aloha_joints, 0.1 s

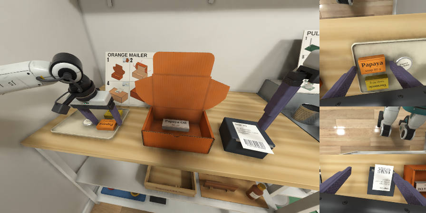R joints 132 46 -104 96 -59 104 -129, 422 -237 162, 0 0 -100, 0 100 0, 128. L joints 131 74 -118 122 -88 87 -121, 422 352 28, 26 6 -96, -24 97 0, 101. Torso joints 204. Base. Head 17 34. Camera 154 26 351, 79 24 -57, 29 -96 0
[2.286, 1.299, -2.056, 2.127, -1.541, 1.513, -2.113, 0.79, 2.306, 0.798, -1.814, 1.676, -1.034, 1.807, -2.259, 1.00, 0.204, 0.000, 0.000, 0.000, 0.299, 0.601]

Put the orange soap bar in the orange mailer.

[2.287, 1.300, -2.055, 2.129, -1.541, 1.513, -2.113, 0.52, 2.306, 0.798, -1.814, 1.676, -1.034, 1.807, -2.259, 1.00, 0.204, 0.000, 0.000, 0.000, 0.299, 0.601]
